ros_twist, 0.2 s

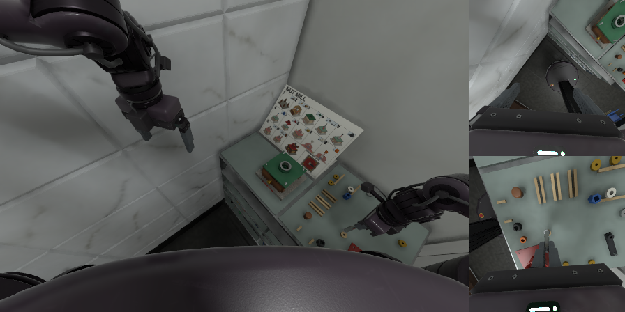R 235 -449 147, 0 0 -100, 50 -87 0, 7. L 393 147 441, 0 0 -100, -34 -94 0, 110. Base. Camera 125 -6 744, 58 -2 -82, -4 -100 0

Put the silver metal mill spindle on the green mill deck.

right_twist: {linear: {x: 0.175, y: 0.129, z: 0.095}, angular: {x: 0.01, y: -0.01, z: 0.04}}
right_gripper: {position: 0.000}
left_twist: {linear: {x: -0.002, y: 0.001, z: 0.000}, angular: {x: 0.00, y: 0.00, z: 0.00}}
left_gripper: {position: 0.110}
cmd_vel: {linear: {x: 0.000, y: 0.000}, angular: {z: 0.00}}
